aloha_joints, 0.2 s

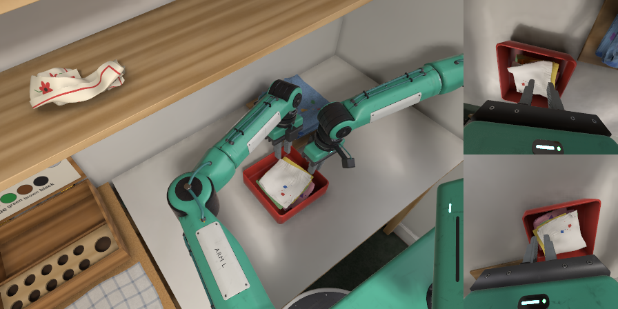R joints 104 47 -108 124 93 -72 73, 474 -165 116, 4 10 -99, -4 99 10, 14. L joints 88 -2 -87 70 94 -98 -103, 572 -120 123, -16 7 -98, 6 -99 -8, 27. Torso joints 552. Base. Camera 134 279 938, 52 -26 -81, -53 -84 -7
[1.528, -0.043, -1.523, 1.221, 1.642, -1.718, -1.803, 0.25, 1.820, 0.823, -1.892, 2.169, 1.617, -1.252, 1.278, 0.13, 0.552, 0.000, 0.000, 0.000]

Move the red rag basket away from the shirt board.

[1.534, 0.092, -1.502, 1.383, 1.656, -1.694, -1.765, 0.28, 1.835, 0.825, -1.891, 2.163, 1.632, -1.276, 1.266, 0.15, 0.547, 0.000, 0.000, 0.000]
